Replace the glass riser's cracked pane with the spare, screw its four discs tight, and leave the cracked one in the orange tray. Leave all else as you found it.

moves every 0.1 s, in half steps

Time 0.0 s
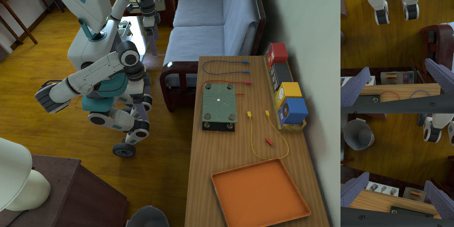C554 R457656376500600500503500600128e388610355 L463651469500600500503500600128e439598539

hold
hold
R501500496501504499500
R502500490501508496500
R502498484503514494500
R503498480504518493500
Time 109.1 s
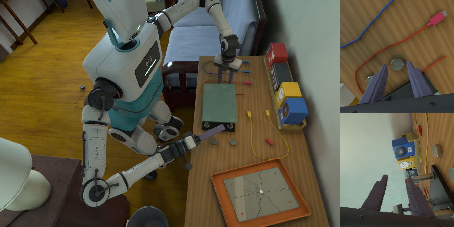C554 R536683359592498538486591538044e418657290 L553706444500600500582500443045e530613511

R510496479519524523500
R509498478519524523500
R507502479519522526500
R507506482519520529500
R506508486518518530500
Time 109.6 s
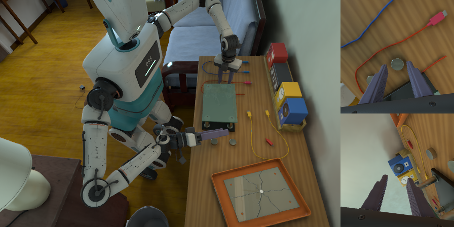C554 R538683353597515520476578558044e421654289 L553706444500600500582500443045e530613511

R503510489515518530500
R502512490515516530500e530472493
R500514494515514533500
R497516497512512536500
R496520501511512537500
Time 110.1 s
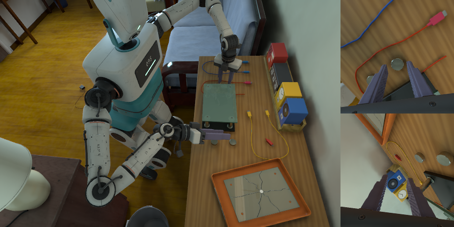C554 R538685351592538511466562570044e429647287 L553706444500600500582500443045e530613511

R496520501512510536500
R494518503511510537500
R491516503508510537500
R491514506508510537500
R491514506508510537500
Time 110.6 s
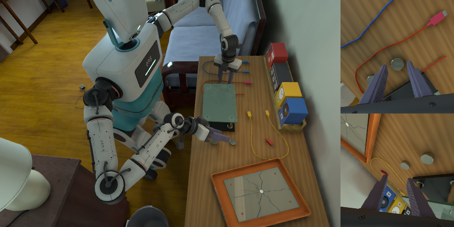C554 R537690352573568507455540580044e440640289 L553706444500600500582500443045e530613511

R489512505505510537500e549468514
R489510505504508538500
R487508507501508538500
R487508510501510538500
R487506510499510537500
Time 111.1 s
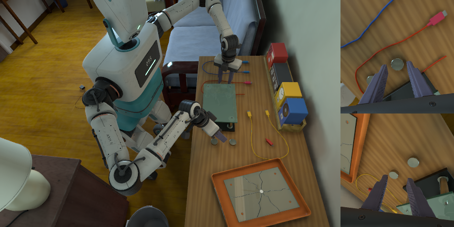C554 R533693354545589504451521585044e454633294 L553706444500600500582500443045e530613511

R486504508499508537500
R484504507498508538500
R486504508498508538500
R486508508498508535500
R486518508498506532500
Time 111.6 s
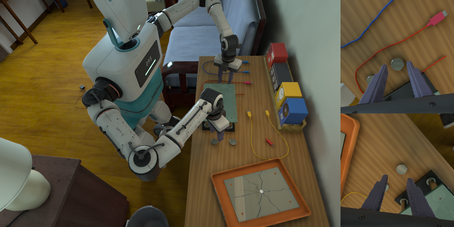C554 R529694356511599500453505588044e468629303 L553706444500600500582500443045e530613511

R490540507500504523500
R496558504500502511500
R499552499499502504500e507516507
R499534499
R500514500
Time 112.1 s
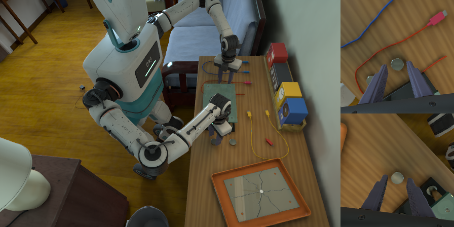C554 R528705357499600499455500589044e472634307 L553706444500600500582500443045e530614511

hold
hold
R501502501 L501504501
R501516501 L501516501
R501528501 L501528501
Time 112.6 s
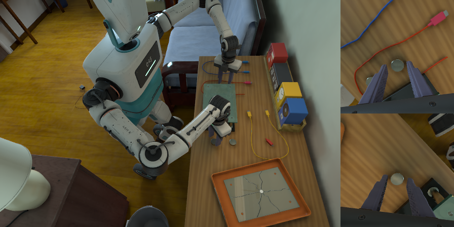C554 R528708357500600500455500589044e472635307 L554708444500600500582500443045e530614511

R500532500 L503532500
R500528500 L500528500
R500516500 L500516500
R501504499501500499500
hold
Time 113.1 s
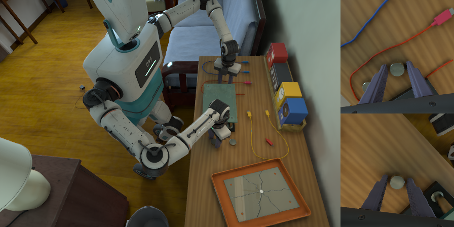C554 R528713357500600500455500589044e472637307 L554713444500600500582500443045e531617510

R500500500
R499500501500500500460 L500500500500500500460
R500500500500500500460 L500500500500500500460
R500500500500500500460 L500500500500500500460
hold
R500500500500500500490 L500500500500500500460
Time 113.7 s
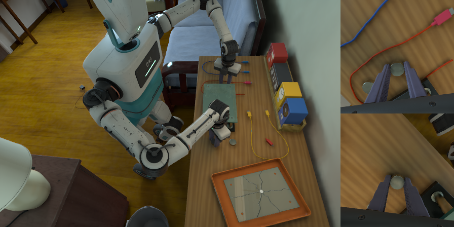C554 R528713357500600500455500589031e472638307 L554713444500600500582500443031e531617510

R500500500500500500490
R500496500500498500490 L500498500
R500480500500494500500 L500486500
R500460500500486500500 L500470500500498500500
R500440500500462500500 L500454500500492500500e493476507
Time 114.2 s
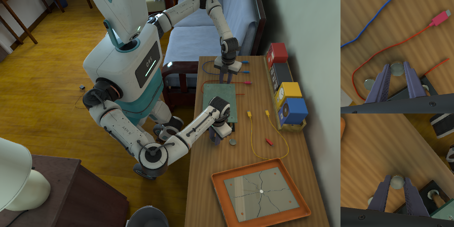C554 R528707357500600500447500585031e472636307 L554709444500600500583500444031e530615510

R500428500499440501500 L500440500500486500500
R500422500499432501500 L500428500500482500500
R499424501499430501500 L500422500500480500500
R498430510500430500500 L500422494500480500500
R495440518501430501500 L502428484500478500500
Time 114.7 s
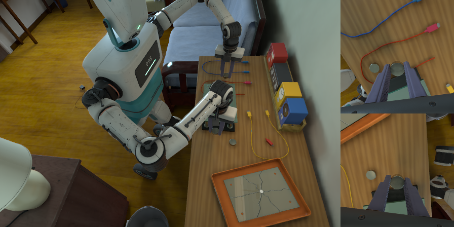C554 R528687358500600500407500536031e473626307 L554689443500600500591499459031e527608513

R491458534500428500500e512474516 L503446463501476501500
R486476549500428500500 L507466441501476501500e518468444
R482488565500430500500 L508484428500478500500
R480496572500430500500 L508496425499480499500
R482510568500430500500 L505512442499484499500
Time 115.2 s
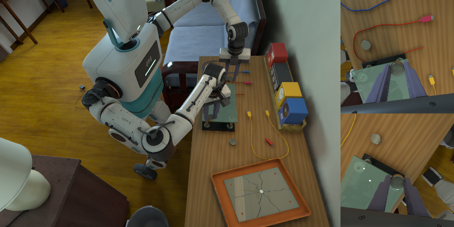C554 R523683374500600499405500469031e478622313 L556683427500600500598500479031e532602498

R485516556501436501500 L505520465499486499500
R491520534501452501500 L503522483497490500500
R497522514501466499500 L501520496500494500500
R500516503501482499500 L500512500
hold
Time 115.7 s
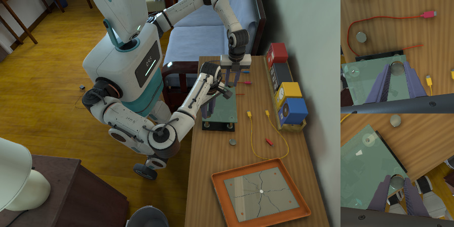C554 R522687380500600500421500439031e481625317 L556687424500600500599500486031e534603493

hold
hold
R499506499 L500506500
R499512496 L500512497
R499514496 L499514499
R499510499 L500510500
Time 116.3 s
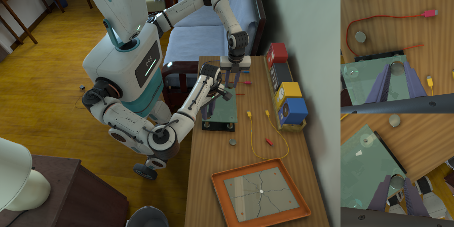C554 R522689379500600500420500439031e481627316 L556690423500600500599500486031e534604493

R500506500
hold
hold
R500502500499532501500 L501502501500544500500
R500502500500564500500 L501502501500588500500
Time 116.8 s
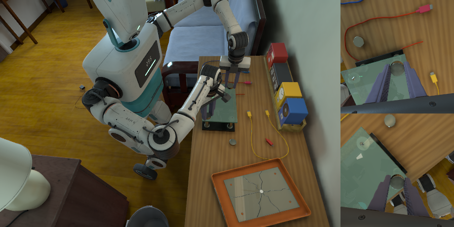C554 R522690379500600500412500453031e481627317 L556690423500600500593500464031e534605493

R500504500500576500500e500496500 L501504501500606500500e501508504
R500504500500578500500 L501504501500606500500
R500504500500578500500 L501504501500606500500
R500504500500578500500 L501504501500606500500
R500504500500576500500 L501504501500608500500
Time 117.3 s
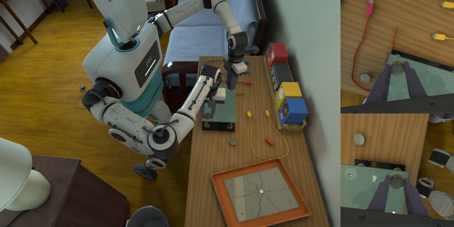C554 R522690379500600500401500516031e481627317 L556690423500600500530500405031e535608494

R500504500500576500500e499494499 L501504501500608500500
R500504500500578500500 L500504503500606500500
R500504500500578500500 L500504503500606500500e501506501
R500504500500578500500 L500504503501608499500
R500504500500578500500 L500504503501608499500
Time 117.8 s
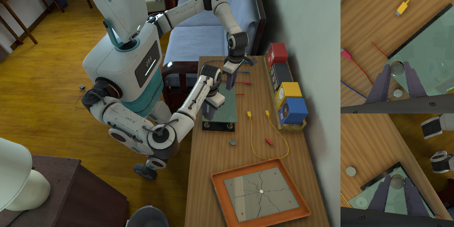C554 R522690379500600500442500581031e481625317 L556690423500600499428500430031e536610495

R500504500500578500500 L500504503500606500500
R500504500500576500500 L501504504503606500500
R500504500500576500500 L501504504501608499500e501504499
R500504500500578500500 L501504504501608499500
R500504500500578500500e499494499 L501504504501606499500
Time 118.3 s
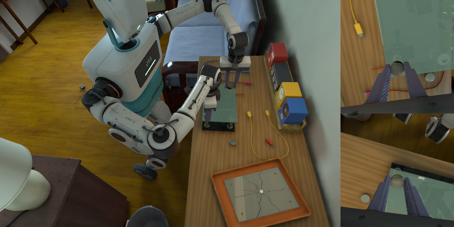C554 R522690379500600500509500600031e481626317 L556690423500600499403500523031e536613495

R500504500500578500500 L503504503501606499500
R500504500500578500500 L503504503501606499500
R500504500500576500500 L503504503501606499500
R500504500500576500500 L503504503501608499500e500500500
R500504500500578500500 L503504503500608497500
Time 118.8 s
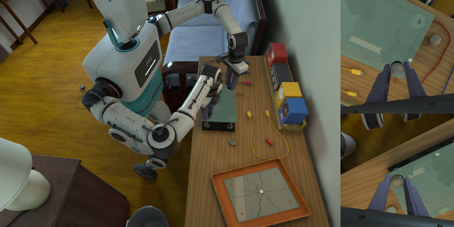C554 R522690379500600500572500569031e481625317 L556690423499600500468500595031e537615495

R500504500501578499500e499496499 L503504503500606497500
R500504500500578500500 L503504503500606500500
R500504500500578500500 L503504503500608500500
R500504500501578499500 L503504503499608499500
R500504500500576500500e499496499 L503504503499606499500
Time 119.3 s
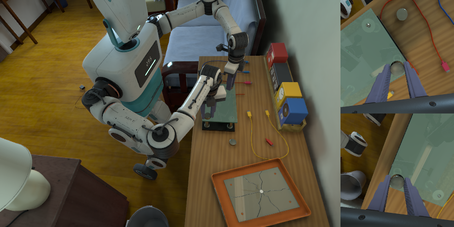C554 R522690379500600500600500504031e481624317 L556690423500600500562500578031e537617496

R500504500500572500500 L504504501500598500500
R500500500500546500500 L503500500500562500500
R500496500 L501496501500522500500e499492501
L501496501500504500500
hold
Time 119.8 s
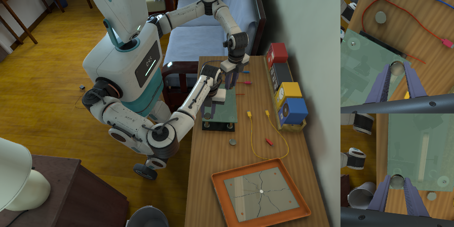C554 R522690379500600500597500477031e480624316 L556690423500600500587500549031e537617496

hold
R500500500 L500500500500500500500
hold
hold
hold
R500500500500500500510 L500500500500500500510
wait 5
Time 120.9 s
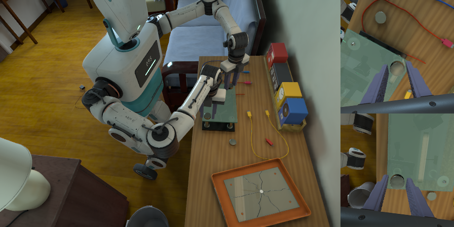C554 R522690379500600500597500477041e480624316 L556690423500600500587500549041e537617496

R500500500500484500500 L500500500500482500500
R500498500500442500500 L501498501500440500500
R500498500500406500500 L501496501500406500500
R500498500500394500500 L501498501500394500500
R500500500500392500500e499500499 L500500500500392500500e499490499
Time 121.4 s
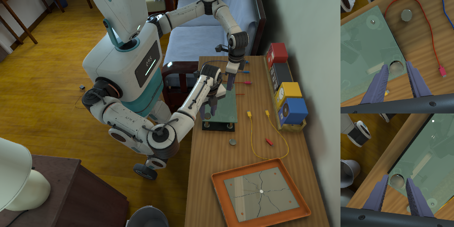C554 R522689379500600500594500535041e481625316 L556689423500600500544500590041e537617496

R500500500500392500500 L500500500500392500500
R500500500500392500500 L501500499499394499500
R500500500500392500500 L500500500500394500500
R500500500500390500500e500500500 L500500500500392500500e499490499
R500500500500390500500 L500500500500392500500
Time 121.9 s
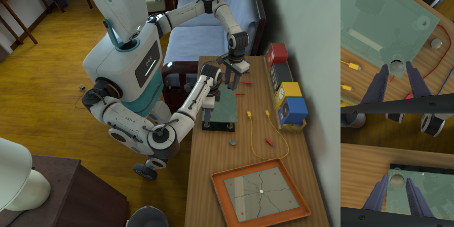C554 R522689379500600500508500600041e481625316 L556689423500600500439500579041e536615495

R500500500500392500500 L499500499500392500500
R500502500500392500500 L500502500500392500500e499490499
R499502499500392500500 L500500500499392499500
R499500499500392500500e500500500 L500498500499392499500
R500500500500392500500 L500500500499392501500
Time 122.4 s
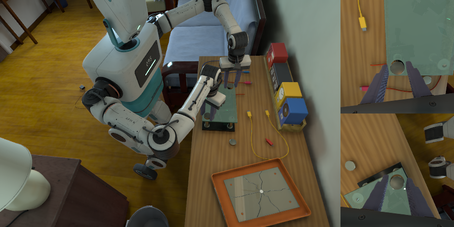C554 R522689379499600500420499560041e481627316 L556689423500600500400500490041e536612495

R501500501500392500500 L500500500499392501500
R500500500500390500500e500498500 L500500500500392500500e497488500
R500500500500390500500 L500500500500392500500
R500500500500392500500 L500500500500394500500
R500500500500392500500 L500502500500394500500
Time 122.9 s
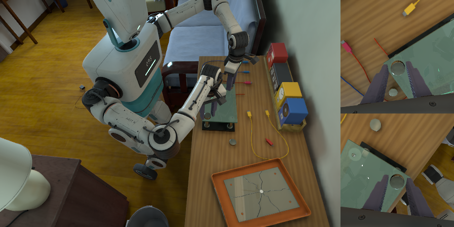C554 R522690379499600500407499463041e481627317 L556690423500600500455500410041e536610495

R500500500501392499500e499498499 L500502500500392500500e497486497
R500500500501392499500 L500500500500392500500
R500500500500392500500 L500498500500392500500
R500500500500392500500 L500500500500392500500
R500500500500392500500 L500500500500392500500e497486494
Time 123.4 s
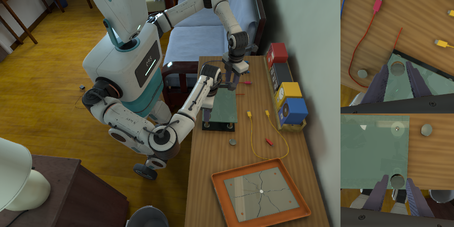C554 R522689379500600500483500401041e481628317 L556690423500600500553500415041e535608494

R500500500500392500500 L500500500500392500500
R500502500500390500500e500496500 L500500500500394500500
R500502500500390500500 L500500500500394500500
R500500500500408500500 L500500500500408500500
R500500500500452500500 L500500500500450500500
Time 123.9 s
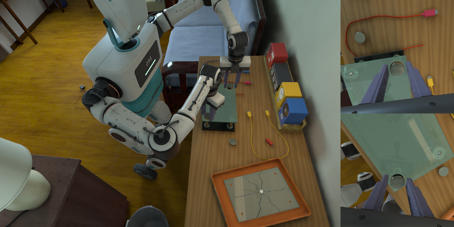C554 R522690379500600500568500427041e481628317 L556690423500600500599500489041e534604493

R500500500500486500500 L500500500500486500500
hold
hold
R500500500500500500460 L500500500500500500460
hold
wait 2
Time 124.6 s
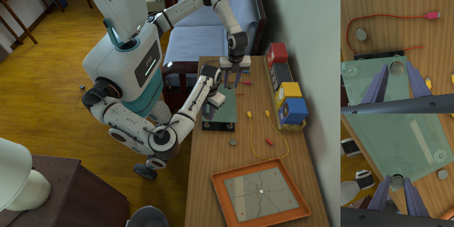C554 R522690379500600500570500428031e481628317 L556690423500600500600500491041e534604493

hold
hold
hold
hold
hold
hold
